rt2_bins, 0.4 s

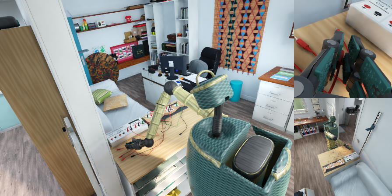R 765 160 892, 81 42 -40, 46 -89 -1, 11. Base. Camera -258 654 1954, 70 -54 -48, -66 -74 -13

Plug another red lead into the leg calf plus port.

0 120 65 154 112 159 84 255 128 128 128
